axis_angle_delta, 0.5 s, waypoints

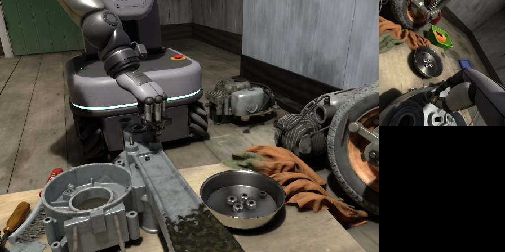R 537 -57 220, 0 0 -100, 87 50 0, 2, tips 13 28 105, 13 50 106, 5 37 56, -9 35 49. Camera 1096 -178 465, -87 30 -39, 34 94 -4

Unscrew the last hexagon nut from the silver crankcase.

position: 0.2 0.1 0.0; rotation: 0.00 0.00 1.00 67.6; gripper: 0.0; thumb: -0.1 0.7 -0.2; index: 0.1 -0.9 -0.3; middle: 0.0 0.0 -0.1; ring: 0.0 0.1 -0.1
